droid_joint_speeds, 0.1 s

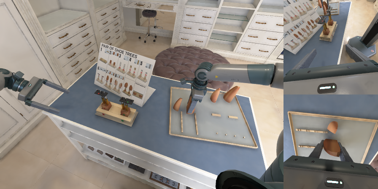R joints 76 70 -98 106 -101 71 -20, 515 -465 46, 0 0 -100, 84 -53 0, 58. L joints 76 29 -90 36 139 -90 73, 721 219 134, -24 -75 -62, -95 30 0, 128. Torso joints 811. Base. Head -19 46. Camera 133 -28 677, 65 -23 -72, -33 -95 0

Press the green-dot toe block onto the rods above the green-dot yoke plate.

[0.16, 0.08, 0.09, 0.11, 0.11, 0.22, -0.02, 0.63, 0.00, 0.01, 0.00, 0.01, 0.00, 0.00, 0.00, 0.00, 0.001, 0.000, 0.000, 0.00, 0.00, 0.00]
